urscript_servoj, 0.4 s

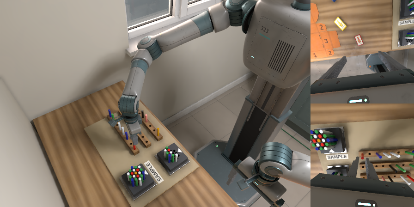R joints 63 31 -77 78 68 -84 57, 670 -220 119, -1 0 -100, -20 -98 0, 26. L joints 76 55 -83 117 -99 90 -119, 529 294 272, 0 0 -100, 0 -100 0, 128. Torso joints 945. Base. Camera 944 355 1049, -39 -56 -73, -82 58 -1
servoj([1.0972, 0.5494, -1.3517, 1.3651, 1.1911, -1.4598, 0.9991]) # right
rq_move(204) # right
servoj([1.3281, 0.9664, -1.4458, 2.0422, -1.7290, 1.5639, -2.0734]) # left
rq_move(0) # left
set_torso([0.945])
set_base([0.000, 0.000, 0.0000])

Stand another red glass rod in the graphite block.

servoj([1.0778, 0.5384, -1.3563, 1.3324, 1.1721, -1.4322, 0.9835]) # right
set_base([0.000, 0.000, 0.0002])
